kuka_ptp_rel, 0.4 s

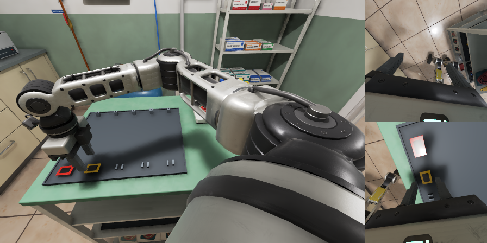R joints 89 31 -92 92 89 -87 20, 472 -117 923, 0 0 -100, 65 -76 0, 46. L joints -30 124 33 98 118 -84 25, 420 358 1068, 0 0 -100, 0 -100 0, 110. Torso joints 402. Base. Head -55 40. Camera 89 -70 1285, 44 -63 -64, -82 -57 0

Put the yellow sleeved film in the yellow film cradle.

R: PTP_REL {A1 -1.59, A2 0.12, A3 -0.65, A4 0.04, A5 -1.41, A6 1.42, A7 0.29}
L: PTP_REL {A1 -0.04, A2 0.06, A3 0.02, A4 -0.04, A5 0.03, A6 0.01, A7 0.00}
